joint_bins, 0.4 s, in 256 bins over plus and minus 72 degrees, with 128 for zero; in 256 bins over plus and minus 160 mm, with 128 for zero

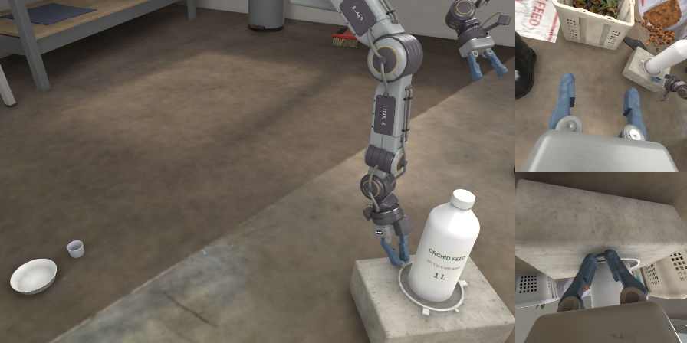R joints 59 11 -2 57 0 31 15, 373 -349 116, 53 -19 -83, 35 94 0, 11. L joints 107 31 33 128 -5 48 115, 388 82 423, 67 -41 -62, -52 -85 0, 72. Torso joints 16. Base. Camera 473 -1067 810, -46 67 -58, 82 58 1

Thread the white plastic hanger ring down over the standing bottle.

128 128 128 128 128 128 128 92 128 128 128 128 128 128 128 255 128 128 128 128
